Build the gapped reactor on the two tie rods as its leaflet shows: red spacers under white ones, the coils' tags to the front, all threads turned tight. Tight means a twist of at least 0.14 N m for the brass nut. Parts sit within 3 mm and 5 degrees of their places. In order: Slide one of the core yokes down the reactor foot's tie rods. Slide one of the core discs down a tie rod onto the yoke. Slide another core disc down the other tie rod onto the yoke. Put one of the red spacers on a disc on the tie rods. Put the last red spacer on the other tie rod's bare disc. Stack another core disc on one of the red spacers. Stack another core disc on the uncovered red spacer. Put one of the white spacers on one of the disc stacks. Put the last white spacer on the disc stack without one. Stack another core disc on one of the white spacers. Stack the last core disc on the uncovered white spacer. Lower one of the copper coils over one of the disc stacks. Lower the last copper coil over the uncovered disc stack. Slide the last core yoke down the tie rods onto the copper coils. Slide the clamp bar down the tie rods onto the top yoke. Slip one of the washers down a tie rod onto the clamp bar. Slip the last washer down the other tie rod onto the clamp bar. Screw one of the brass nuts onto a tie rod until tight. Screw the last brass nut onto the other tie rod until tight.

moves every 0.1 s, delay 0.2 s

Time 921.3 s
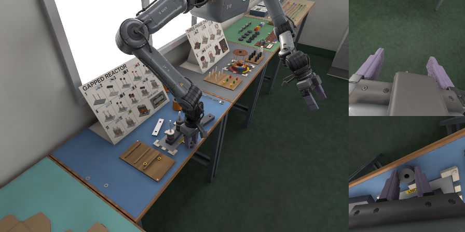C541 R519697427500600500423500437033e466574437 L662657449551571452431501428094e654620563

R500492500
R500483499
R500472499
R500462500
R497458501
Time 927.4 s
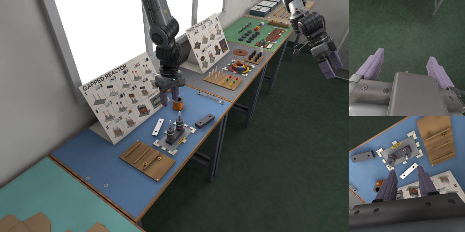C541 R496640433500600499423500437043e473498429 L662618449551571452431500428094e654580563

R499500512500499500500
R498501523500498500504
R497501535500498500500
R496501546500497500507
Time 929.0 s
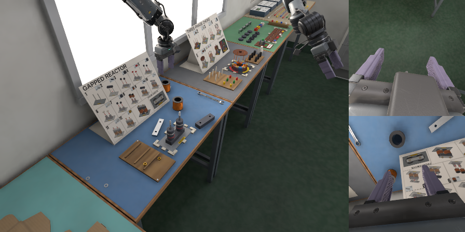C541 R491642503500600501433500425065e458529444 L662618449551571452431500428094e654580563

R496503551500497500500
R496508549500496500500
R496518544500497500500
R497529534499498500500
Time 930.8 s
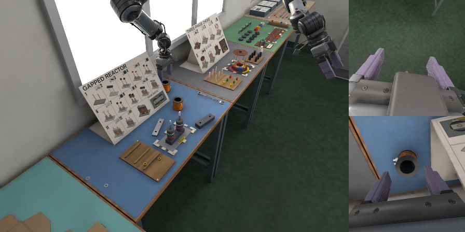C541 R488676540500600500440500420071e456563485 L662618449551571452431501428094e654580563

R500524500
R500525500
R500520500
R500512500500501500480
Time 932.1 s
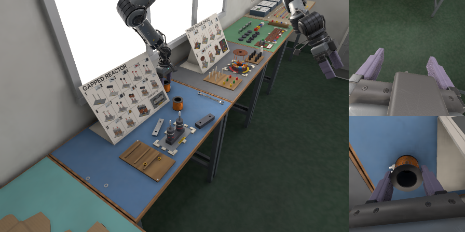C541 R488690540500600500439500421059e460569489 L662618449551571452431501428094e654580563

R499455500
R500451500
R500451500500501500500
R501452497500502500500
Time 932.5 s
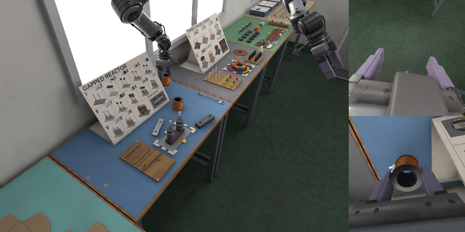C541 R488675540500600500440500420059e456563484 L662618449551571452431501428094e654580563

R501453491499504500500
R504458479499510500500
R507465467500516500500
R510478456500520500500
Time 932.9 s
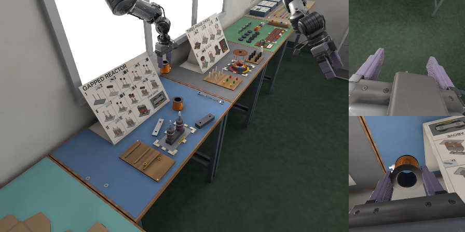C541 R488654538500600500437500422059e451554480 L662618449551571452431501428094e654580563

R510489450500523500500
R511496447500525500500
R512498446500525500500
R512499446500525500500
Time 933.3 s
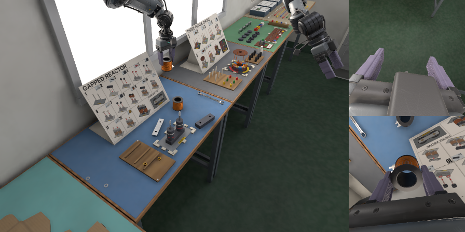C541 R492643520500600501417500444059e451543463 L662618449551571452431501428094e654580563

R512499445500526500500
R512499445500526500500
R511498446500525500500
R511498446500526500500
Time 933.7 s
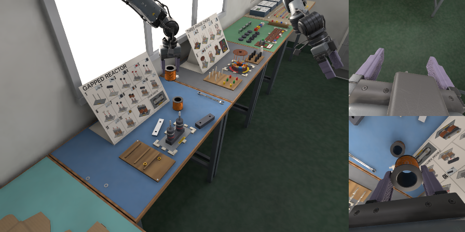C541 R497643495500600500402500481059e460528442 L662618449551571452431501428094e654580563

R511499445500526500500
R511500445500526500500
R510502447500525500500
R509513453500522500500
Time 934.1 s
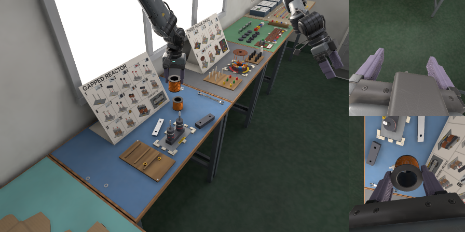C541 R501643474500600500401500515059e467513433 L662618449551571452431501428094e654580563

R508527461500519500500
R506539477500512500500
R503544490499505500500
R501537498
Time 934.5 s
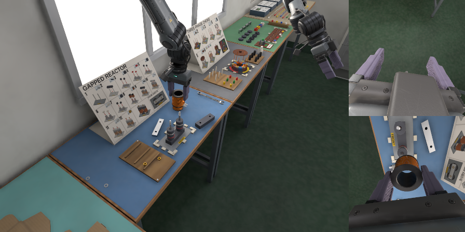C541 R505647452500600501413500549059e468515432 L662618449551571452431500428094e654580563

R500524499
R500509499
R500501500
hold
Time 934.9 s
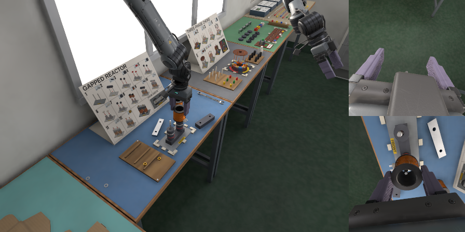C541 R507665448500600500417500555059e465532437 L662618450551571452431501428094e654580563

hold
R500502501500498501500
R500506501500495501500
R501509501
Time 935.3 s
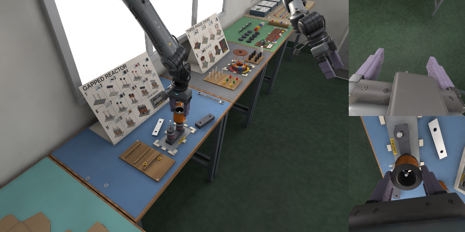C541 R507666448500600500416500555059e465532438 L662618449551571452431501428094e654580563

R500511500
R500515500
R500518500
R500520500
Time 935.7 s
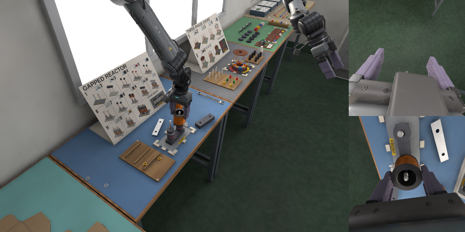C541 R507671448499600500414499552059e465537439 L662618449551571452431501428094e654580563

R500520500
R500516500
R500511500499500500510
R500505500
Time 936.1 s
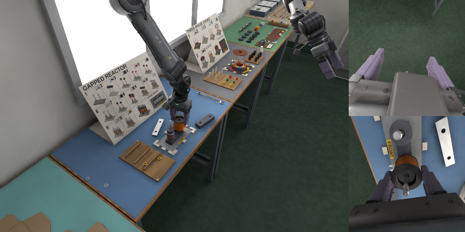C541 R507681448499600500414499552059e466545443 L662618449551571452431501428094e654580563

R500503500
hold
R500500500
hold
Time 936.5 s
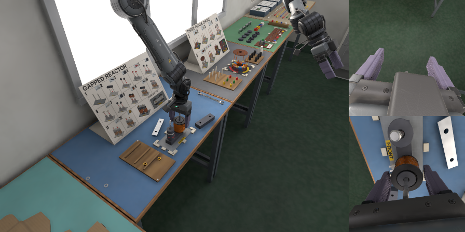C541 R507683448499600499414500552069e467548444 L662618449551571452431501428094e654580563

hold
R500491500
R500483501500499500500
R499478507500495500500
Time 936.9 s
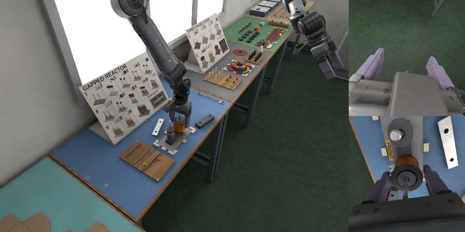C541 R507683448499600499414500552069e467548444 L662618449551571452431501428094e654580563

R499477517501489500500
R499486530501480500500
R499497540500473500500
R499503548500470500500
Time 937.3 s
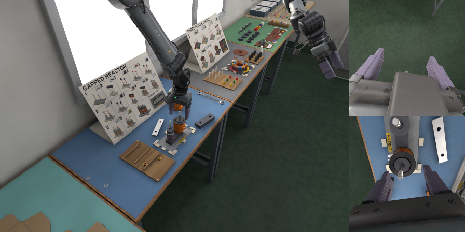C541 R507673453499600500408500540069e465540441 L662618449551571452431500428094e654580563

R498504548500469500500
R498505547500468500500
R499505547501468500503
R499504545501470500500
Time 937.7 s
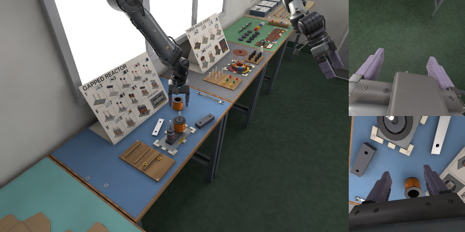C541 R506674474499600500400499494069e464544445 L662618449551571452431501428094e654580563

R499504541500472499500
R499503532500478499500
R499502521500486500500
R500501509500494500500
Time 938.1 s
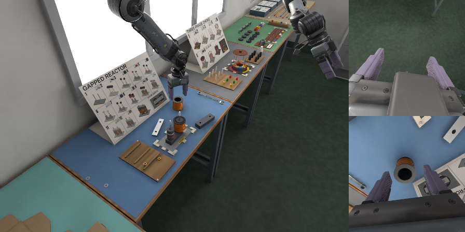C541 R506676493500600500412500452070e463552451 L662618449551571452431501428094e654580563

R500500502500498500500
hold
hold
hold
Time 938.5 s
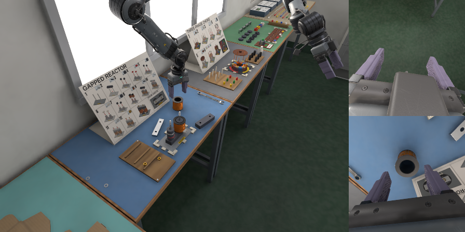C541 R506676497500600500417500444072e463554454 L662618449551571452431500428094e654580563

hold
R500509500
R500519500
R501524500
R500524500
R500519500
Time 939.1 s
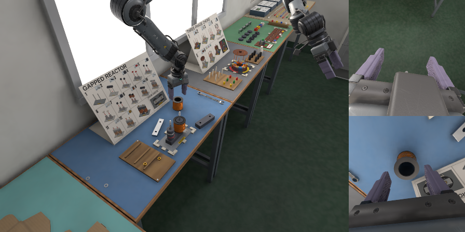C541 R506681497500600500417500444072e464557455 L662618449551571452431501428094e654580563

R500513500500500500480
R500506500
R500502500
R500500500
